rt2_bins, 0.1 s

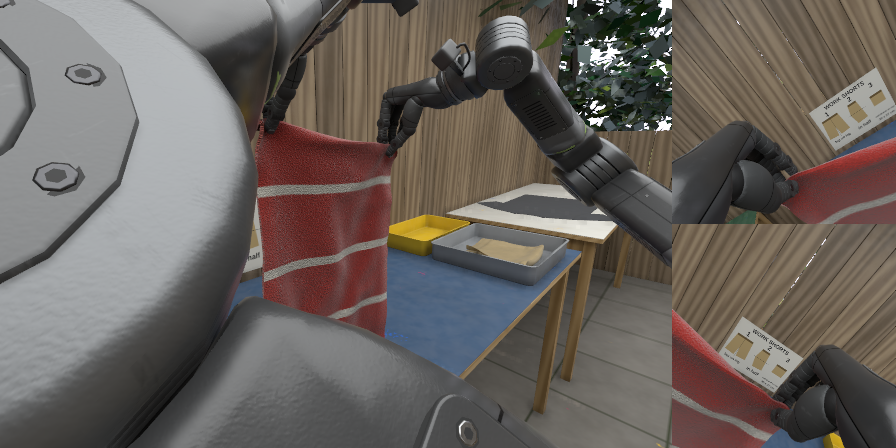R 566 -124 469, 47 6 -88, 88 0 47, 2, tips 13 33 125, 19 49 125, 4 50 126, -13 47 122, -28 49 109. L 567 117 513, 47 -5 -88, -88 0 -47, 1, tips 15 -36 125, 23 -54 127, 2 -50 127, -13 -47 121, -27 -49 109. Base. Camera 175 361 491, 71 -65 -26, -68 -73 -3

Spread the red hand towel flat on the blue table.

0 128 128 128 128 128 128 255 128 128 128 128 128 128 128 128 128 128 128 128 128 128 128 128 128 128 128 128 128 255 128 128 128 128 128 128 128 128 128 128 128 128 128 128 128 106 121 128
